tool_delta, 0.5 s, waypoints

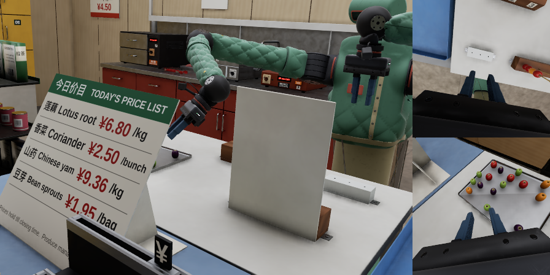R -97 352 1241, -69 71 -17, -24 0 97, 35. L 447 187 1101, 0 100 0, -78 0 63, 28. Base. Camera 476, 1 28 96, 100 -5 0

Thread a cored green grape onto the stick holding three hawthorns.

R494514585496501504500 B500500500
